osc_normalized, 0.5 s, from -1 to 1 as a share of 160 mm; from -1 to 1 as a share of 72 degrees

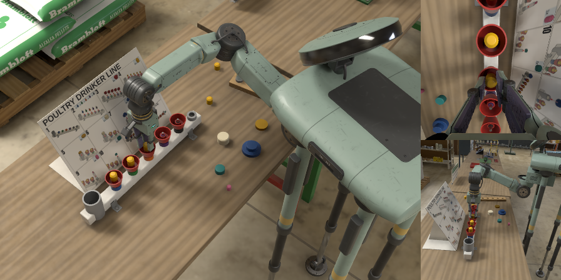R 510 406 125, 0 0 -100, 96 26 0, 21. Base. Camera -473 857 1528, 50 -35 -79, -58 -81 0

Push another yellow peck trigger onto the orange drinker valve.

[0.000, 0.000, 0.000, 0.002, 0.001, -0.001, 0.43, 0.000, 0.000, 0.000]
